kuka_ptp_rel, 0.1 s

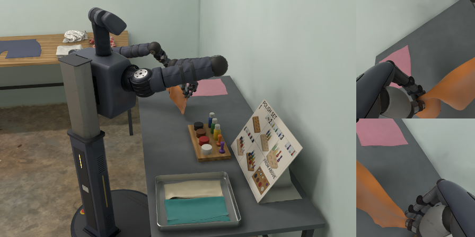R joints 109 49 -117 134 55 -79 105, 451 -183 165, -4 2 -100, 97 -26 -4, 0, tips 17 33 124, 24 45 124, 6 43 124, -10 43 56, -22 42 51. L joints 73 24 -71 105 53 -79 43, 531 -10 183, -3 2 -100, -84 54 4, 0, tips 15 -34 125, 25 -49 125, 8 -49 126, -10 -43 56, -22 -42 51. Torso joints 670. Base. Camera -996 -1266 1070, 68 54 -50, 62 -79 -1

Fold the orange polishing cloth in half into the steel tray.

R: PTP_REL {A1 -0.93, A2 0.04, A3 -0.27, A4 -0.11, A5 -0.73, A6 0.43, A7 0.41}
L: PTP_REL {A1 -0.62, A2 0.04, A3 -0.31, A4 -0.23, A5 -0.07, A6 0.23, A7 -0.09}
